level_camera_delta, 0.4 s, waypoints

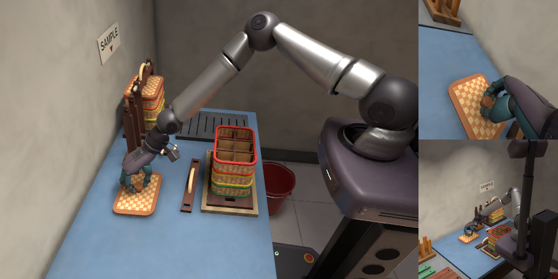R -177 677 581, 0 100 1, -89 0 -45, 25, tips 16 30 125, 22 70 127, 3 69 127, -10 40 66, -21 39 59. Base. Camera 717, 4 63 77, 100 -6 0

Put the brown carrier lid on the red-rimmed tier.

R500500500500500500481t500515497i500496500m500493499r500500500l500500500
